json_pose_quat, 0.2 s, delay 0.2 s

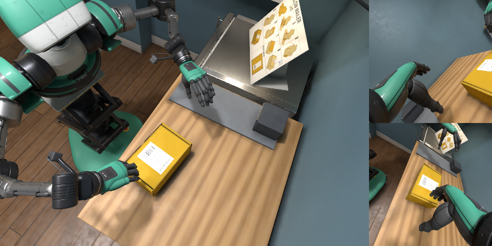R 555 -216 1025, -1 -7 -100, 17 98 -7, 83, tips 15 -2 125, 21 96 126, 4 95 126, -13 96 122, -28 96 106. L 581 172 1051, 56 -26 -78, -71 33 -62, 96, tips 15 12 123, 21 -106 124, 3 -106 126, -13 -107 122, -28 -105 102. Base. Camera 792 -258 1724, -24 42 -87, 80 59 6
{"right": {"position": [0.555, -0.216, 1.025], "rotation": [0.000, -0.085, -0.996, 0.036], "gripper": 0.083, "thumb": [0.015, -0.002, 0.125], "index": [0.021, 0.096, 0.126], "middle": [0.004, 0.095, 0.126], "ring": [-0.013, 0.096, 0.122], "little": [-0.028, 0.096, 0.106]}, "left": {"position": [0.581, 0.172, 1.051], "rotation": [0.177, -0.509, 0.795, -0.277], "gripper": 0.096, "thumb": [0.015, 0.012, 0.123], "index": [0.021, -0.106, 0.124], "middle": [0.003, -0.106, 0.126], "ring": [-0.013, -0.107, 0.122], "little": [-0.028, -0.105, 0.102]}, "base": [0.000, 0.000, 0.000]}

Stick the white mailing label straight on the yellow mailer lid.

{"right": {"position": [0.557, -0.240, 1.032], "rotation": [0.000, -0.129, -0.992, 0.006], "gripper": 0.096, "thumb": [0.015, -0.012, 0.123], "index": [0.021, 0.106, 0.124], "middle": [0.004, 0.106, 0.125], "ring": [-0.013, 0.106, 0.122], "little": [-0.028, 0.105, 0.102]}, "left": {"middle": [0.004, -0.107, 0.126], "ring": [-0.013, -0.106, 0.122]}}
